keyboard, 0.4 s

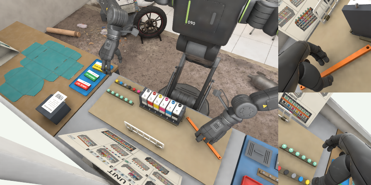R -165 568 540, 0 100 0, -55 0 -84, 76, tips 15 1 124, 24 93 125, 6 92 125, -10 40 66, -22 39 60. L 237 731 244, 0 100 0, 88 0 48, 32, tips 15 -24 124, 23 -70 125, 7 -70 125, -10 -40 67, -21 -39 60. Base. Camera 772, -7 83 56, 100 8 0

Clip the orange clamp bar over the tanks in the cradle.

R> x1 L> d1 f10 w1 x8 thumb 0 -4 0 index 0 4 0 middle 0 5 1
